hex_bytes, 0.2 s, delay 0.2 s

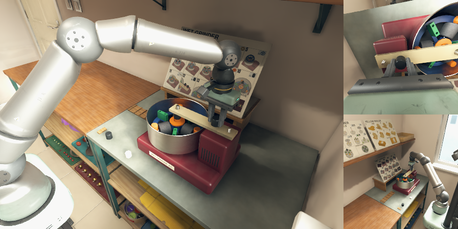R 147 418 521, 0 100 0, -74 1 67, 29. Base. Camera 1494, 0 60 80, 100 0 0

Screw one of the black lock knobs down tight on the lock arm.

8008008007FF809D96FFF800800800
